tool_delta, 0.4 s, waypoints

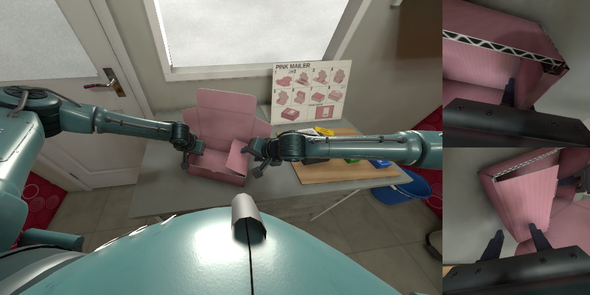R 111 440 354, -31 79 53, -85 -48 23, 54. L -112 512 421, 10 91 39, -97 -1 25, 9. Base. Head 7 49. Camera 533, 0 75 66, 100 0 0

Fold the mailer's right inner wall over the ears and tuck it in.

R516495535523500489495 L507499516501498500499 B500500500 E501500
